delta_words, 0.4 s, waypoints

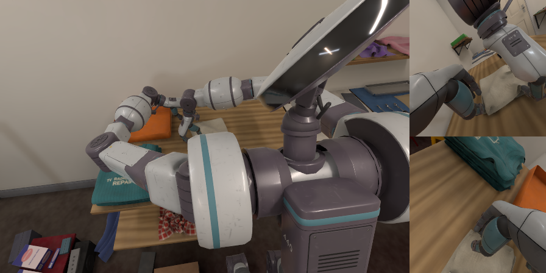R -100 837 823, 48 87 11, -85 49 -19, 25, tips 21 35 153, 30 80 155, 6 81 155. L -156 791 963, 34 94 7, -92 35 -20, 24, tips 22 -36 153, 30 -80 155, 6 -80 154. Base. Camera 1660, -5 71 71, 100 6 0

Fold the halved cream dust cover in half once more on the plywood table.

R left 11 up 31 near 2 tipnear 1 tipleft 6 open 1t501500500i501499499m500500500 L right 0 close 1t500501500i500499500m500500501 B500500500
